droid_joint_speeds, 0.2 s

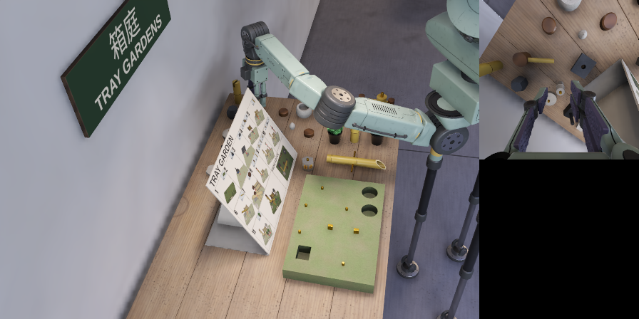R joints 8 113 87 68 74 101 92, 670 -411 988, 9 2 -100, -17 99 1, 40. Torso joints 588. Base. Camera 1095 949 2091, -18 -70 -69, -94 33 -10

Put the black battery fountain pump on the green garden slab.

[0.40, -0.18, 0.24, -1.08, 0.25, 0.00, 0.75, 0.66, 0.000, 0.000, 0.000, 0.00]
